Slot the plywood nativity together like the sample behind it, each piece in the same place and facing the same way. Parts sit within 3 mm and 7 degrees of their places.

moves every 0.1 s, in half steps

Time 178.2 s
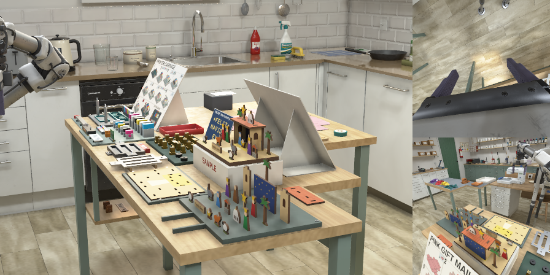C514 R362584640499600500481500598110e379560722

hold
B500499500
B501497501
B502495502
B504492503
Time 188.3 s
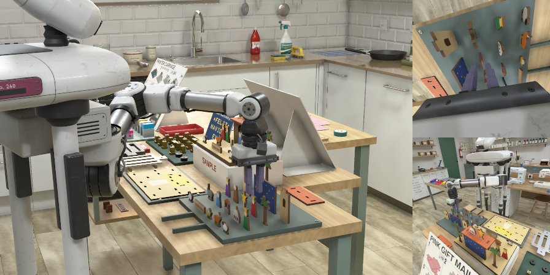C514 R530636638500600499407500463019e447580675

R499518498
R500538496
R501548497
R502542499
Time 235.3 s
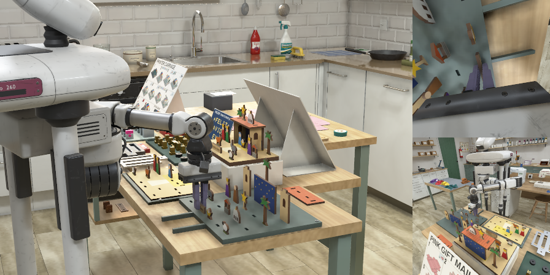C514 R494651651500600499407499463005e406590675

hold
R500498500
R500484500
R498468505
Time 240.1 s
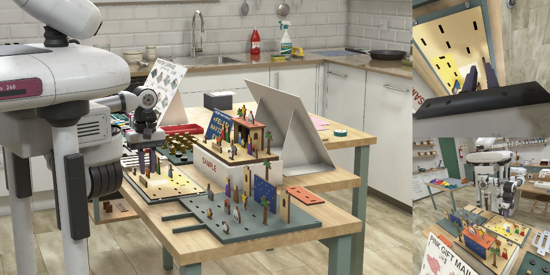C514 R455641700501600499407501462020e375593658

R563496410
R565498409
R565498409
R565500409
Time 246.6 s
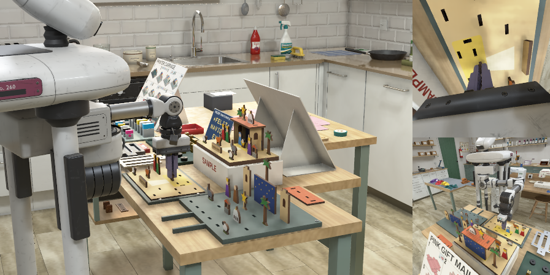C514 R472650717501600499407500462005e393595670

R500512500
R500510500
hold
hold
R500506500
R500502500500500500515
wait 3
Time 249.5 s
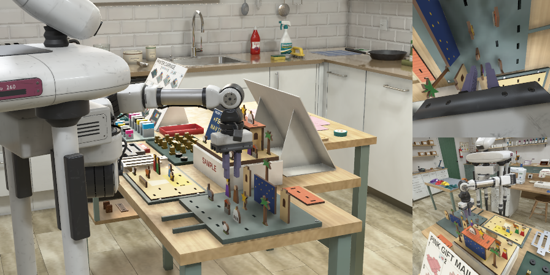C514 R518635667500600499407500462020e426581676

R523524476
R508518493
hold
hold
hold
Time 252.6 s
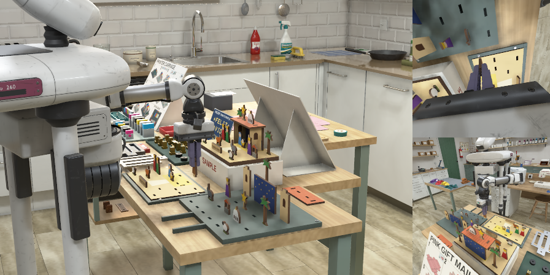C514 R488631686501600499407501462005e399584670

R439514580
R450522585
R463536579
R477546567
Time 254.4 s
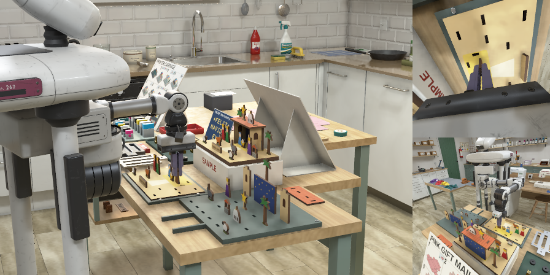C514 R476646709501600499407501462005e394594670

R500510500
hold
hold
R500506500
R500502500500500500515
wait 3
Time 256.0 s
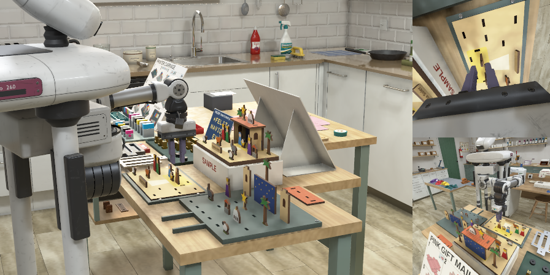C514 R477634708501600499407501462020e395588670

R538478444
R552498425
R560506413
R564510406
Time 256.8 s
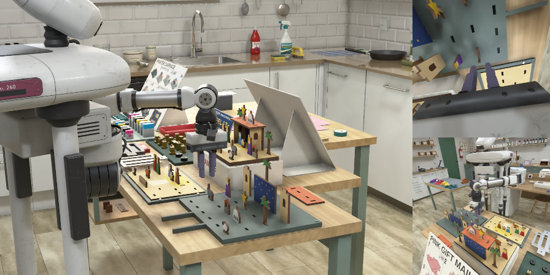C514 R500637673500600499407500462020e408584674

R520528470
R506520489
hold
hold
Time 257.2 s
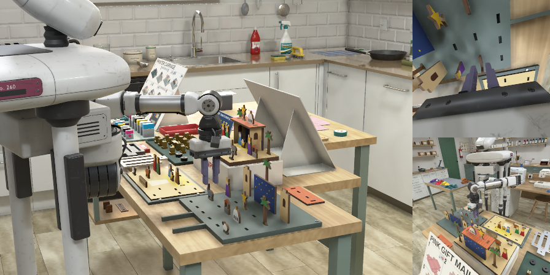C514 R501640671500600499407500462020e411585675

R501520502500502500500
R501542502
R500550500
R499544498
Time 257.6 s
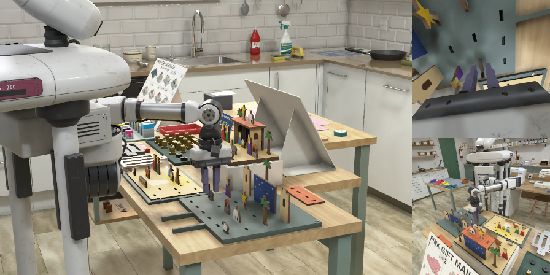C514 R501648671500600499407499463020e411588676

R500526500
R500510500
hold
R500500500500500500480
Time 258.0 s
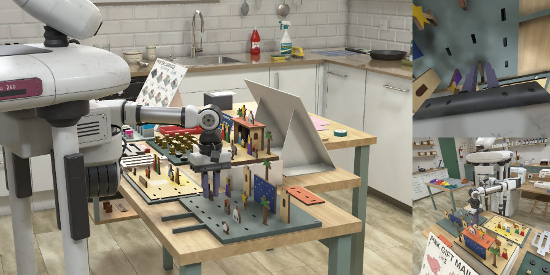C514 R501650671500600499407500463020e411590676

hold
hold
hold
hold
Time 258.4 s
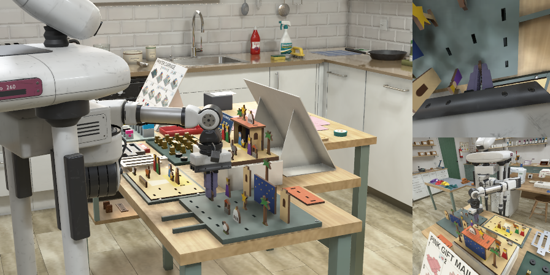C514 R502650671500600498407500463005e411590676

hold
R498496501
R500484500
R496470501
R485466510
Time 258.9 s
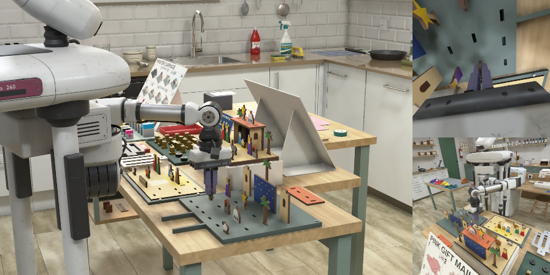C514 R501647671500600499407500463005e410589676

R466470522
R444482538
R426492547
R418500552
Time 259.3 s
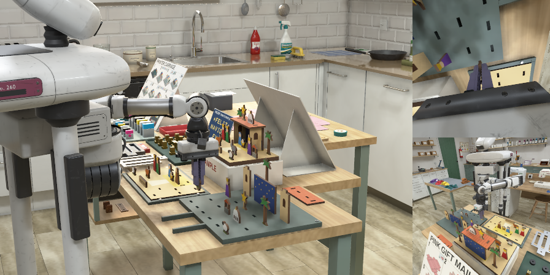C514 R490643678500600498407500463005e400588672

R416502553
R416500553
R418500552
R423504550
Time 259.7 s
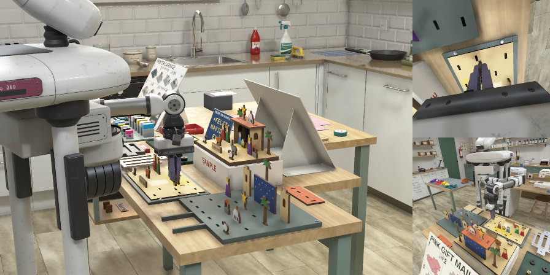C514 R473643690501600498407500463005e385590665

R432512545
R455520529
R480524514
R495516504
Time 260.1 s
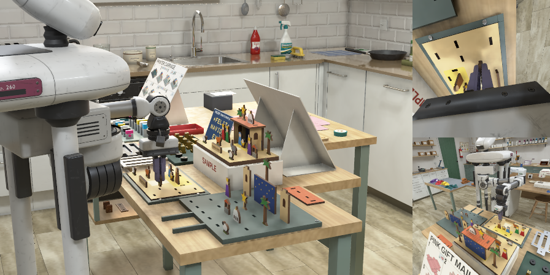C514 R463646696501600499407500463005e379593661

hold
R500500500
hold
hold
R500502500
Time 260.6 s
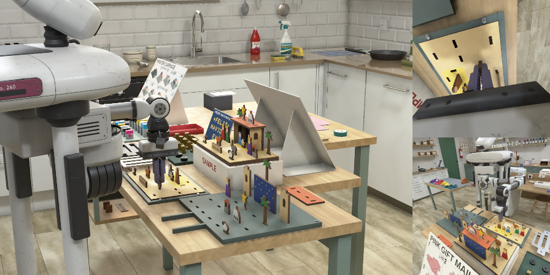C514 R463647697501600499407500463005e379593661

R500504500
R500506500
R500508500
R500512500500498500500
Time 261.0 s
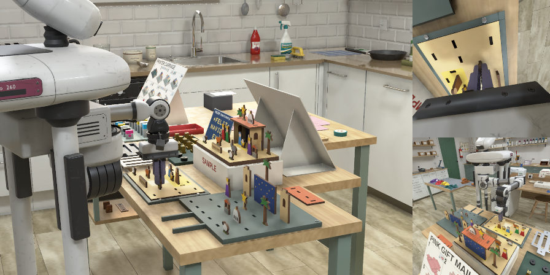C514 R463648697501600499407500463005e379594662

R500516500
R500518500
R500514500
hold
hold
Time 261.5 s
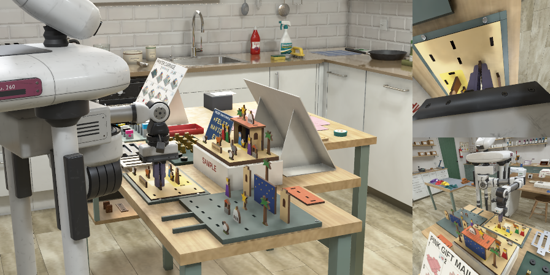C514 R463650696501600499407500462005e379595662

R500506500
R500502500500500500515
hold
hold
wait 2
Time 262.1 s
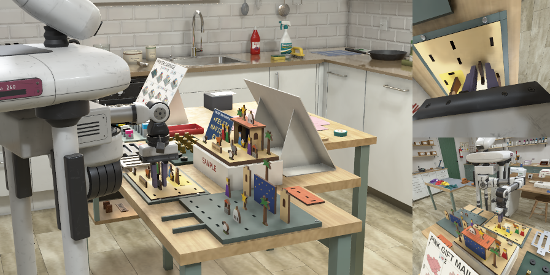C514 R463651696501600499407500462020e379595662

hold
R500496500
R500482500
R500464500
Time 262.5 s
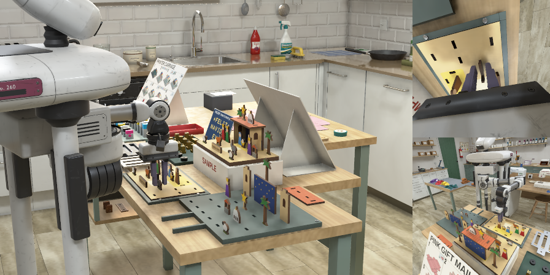C514 R463648696501600499407500462020e379594661

R504446500
R514438497
R540448486
R568464475
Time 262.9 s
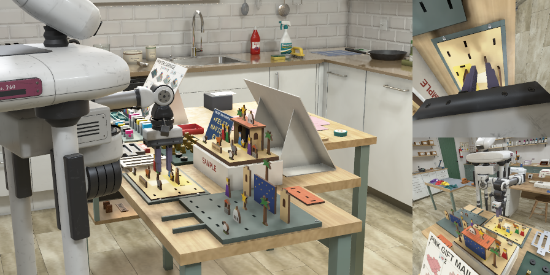C514 R468637694501600499407500462020e382588662

R589480469
R599490467
R600494464
R600496464
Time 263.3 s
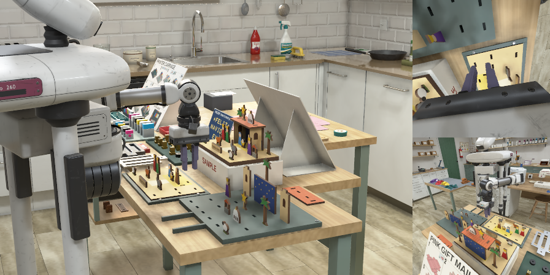C514 R489634687500600498407500462020e398584670

R600494464
R598494465
R592500467
R581506472
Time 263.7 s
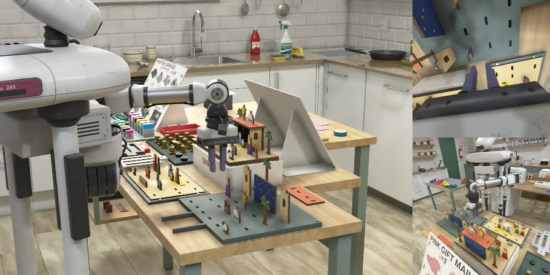C514 R509634680500600498407499462020e416582675

R555514480
R527522491
R509518496
R502506499500502500500
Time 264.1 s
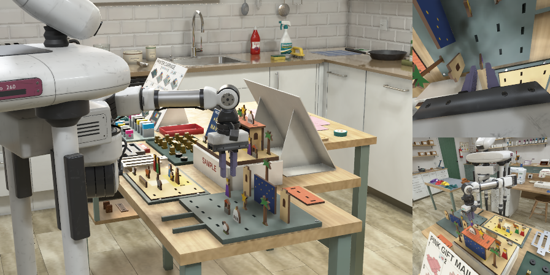C514 R514637678500600498407500462020e424583677

hold
hold
R500518500
R500534500
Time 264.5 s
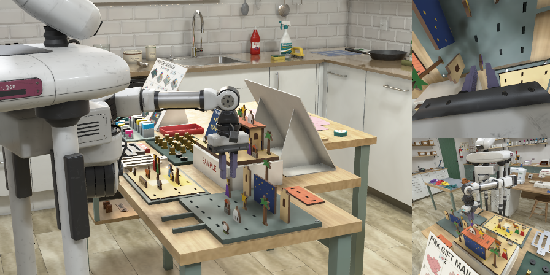C514 R514640678500600498407499463020e424584677

R500542500
R500536500
R500522500
hold
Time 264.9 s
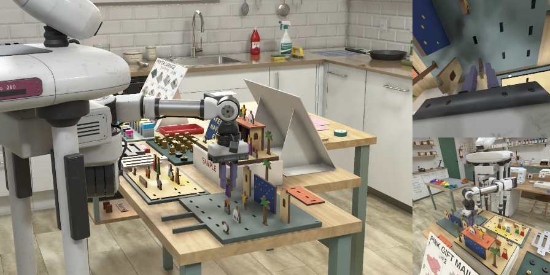C514 R514646678500600498407499463020e424587678

hold
R500500500500500500480
hold
hold
hold
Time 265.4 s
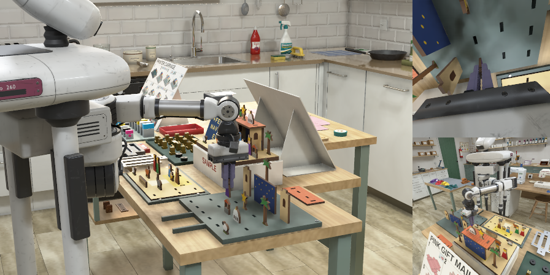C514 R514646678500600498407499463005e424587678

hold
hold
R500496500
R500482500
R494466502
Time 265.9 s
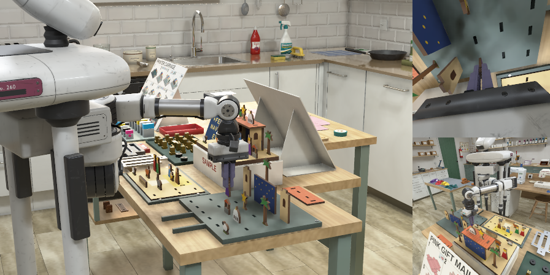C514 R514644678500600498407499463005e424587678

R472466511
R447474523
R423484533
R406494540
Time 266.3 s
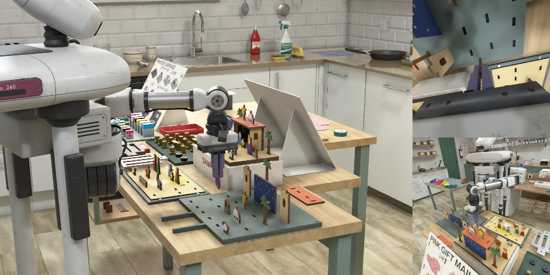C514 R504639682500600499407500463005e414584676

R399500543
R399502543500500500500
R404504540
R413508537
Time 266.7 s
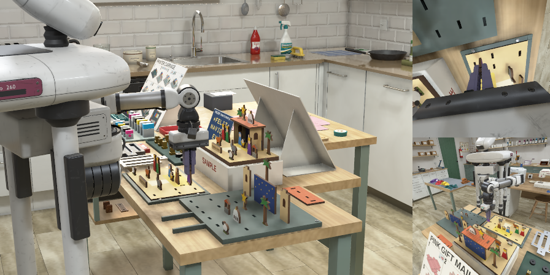C514 R484639691501600499407500463005e395587670

R441518526
R469524514
R491518504
R498508501
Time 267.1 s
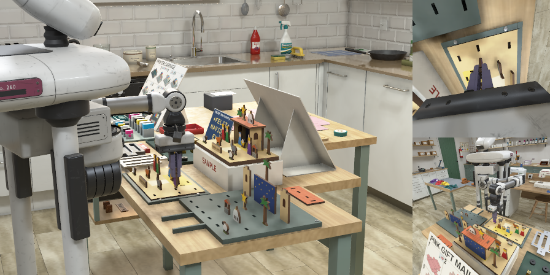C514 R475643695501600499407500463005e389589667

hold
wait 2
R500502500
R500506500
R500510500
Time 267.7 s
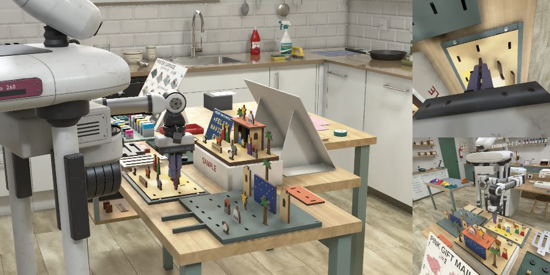C514 R475643695501600499407500463005e389589667

R500512500
R500514500
R500514500500498500500
R500514500
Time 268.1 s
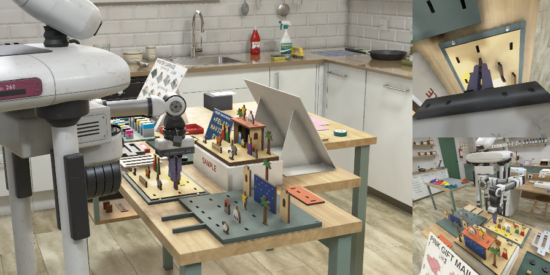C514 R475645695501600499407500462005e389590667

hold
hold
R500506500
R500502500500500500514
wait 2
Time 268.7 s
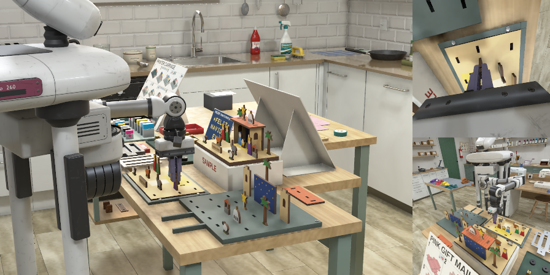C514 R475646695501600499407500462009e389591667

hold
R500496500
R500478500
R500458500
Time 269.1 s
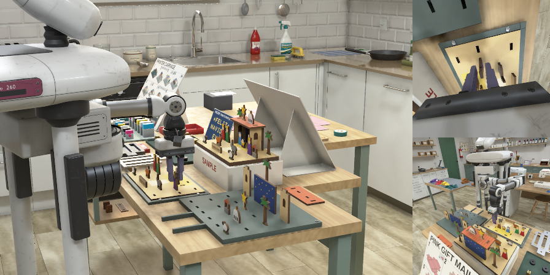C514 R475644695501600499407500462019e389590667

R499436498
R501428493
R507442465
R514468434
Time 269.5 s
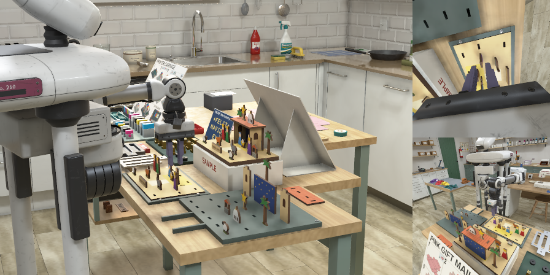C514 R476631692501600499407500462019e389583666

R517492409
R521506397
R525512391
R529514389
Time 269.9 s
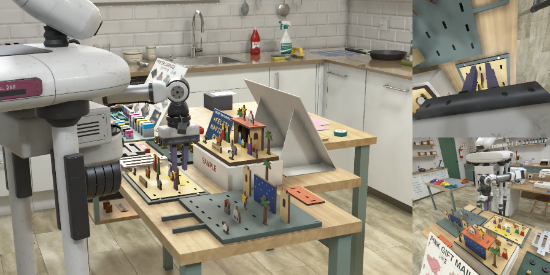C514 R480631671500600499407500462019e389580665

R531516389
R533516390
R537514393
R539514394
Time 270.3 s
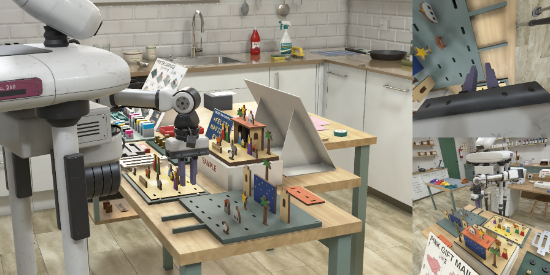C514 R486634648500600500408500462019e398577668

R545514396e584500533
R550514398e604504534
R558514402e618494526
R561516405e632510523
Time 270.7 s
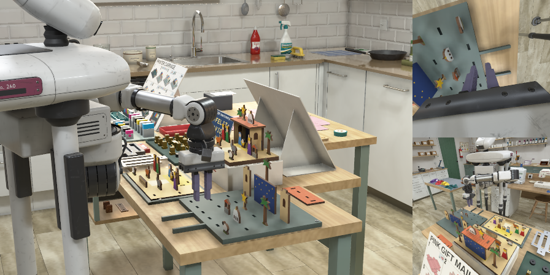C514 R496637626500600499408500462019e419575674

R564518412e635516515
R565522425
R547526451
R525528475
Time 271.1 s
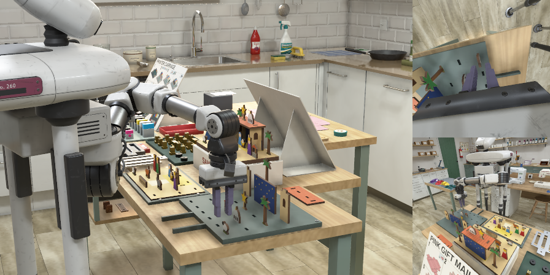C514 R508642611499600499408499462019e444576675

R508520493499502498500
R502508499
hold
hold
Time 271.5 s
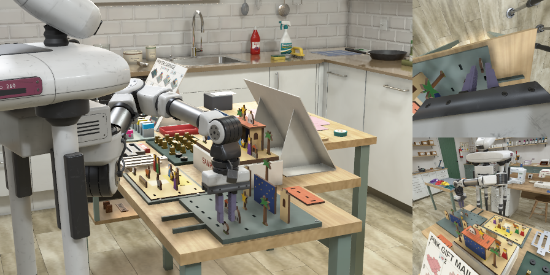C514 R510645610500600499407500463019e446577675

R500512500
R500524500
R500530500
R500526500
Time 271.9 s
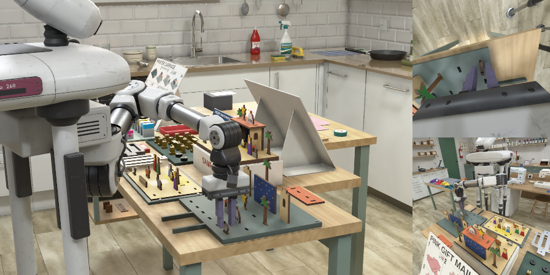C514 R510649610500600499407500463019e447579675

R500516500
hold
hold
R500500500500500500481
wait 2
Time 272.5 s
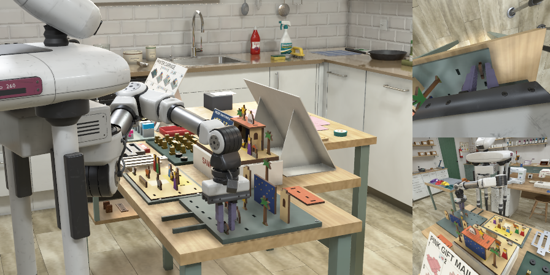C514 R510651610500600499407500463019e447580675

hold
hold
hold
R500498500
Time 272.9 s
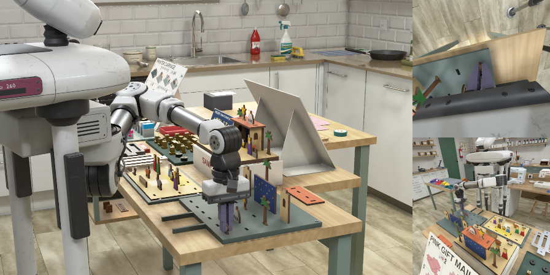C514 R510651610500600499407500463005e447580675

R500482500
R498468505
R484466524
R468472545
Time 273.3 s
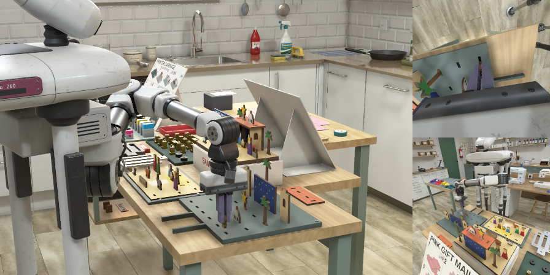C514 R507645613500600499407500463005e443578675

R451484567
R442494581
R439500589
R437500590
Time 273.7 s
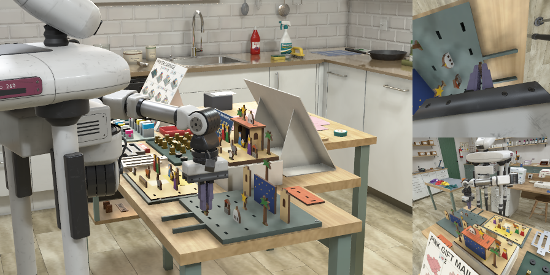C514 R496643630501600499407500463006e420582676

R437500590
R437500590
R437500590
R436500588
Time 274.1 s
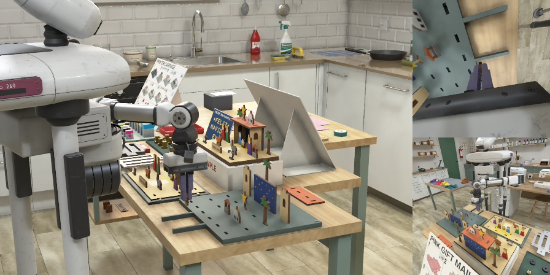C514 R483643649501600499407500463005e396587670

R436500588
R439500589
R439500589
R439502589
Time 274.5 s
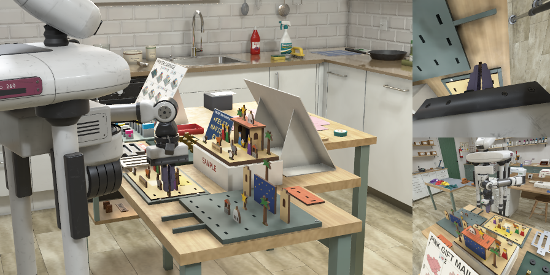C514 R470643668501600499407500463005e380592662

R439504585
R446508575
R464518551
R483524526
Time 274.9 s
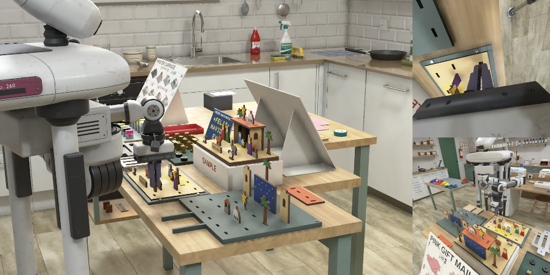C514 R460646682501600499407500463005e373596657

R495518509
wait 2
R500500500
hold
R500502500
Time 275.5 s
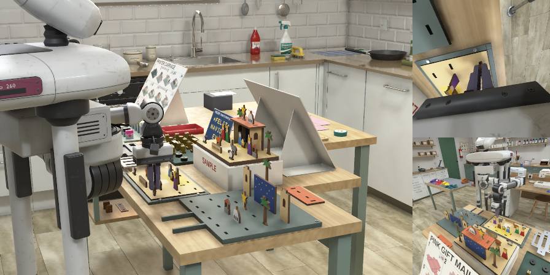C514 R460648682501600499407501463005e373597657

R500504500
R500506500
R500508500
R500512500
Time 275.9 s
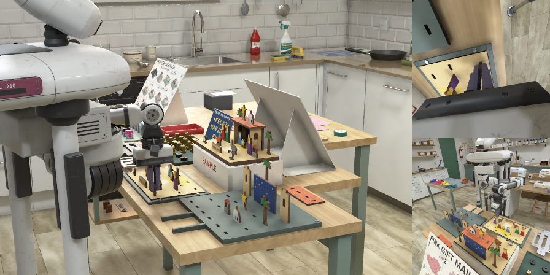C514 R460649682501600499407501463005e373597657

R500514500
R500514500
R500514500
hold
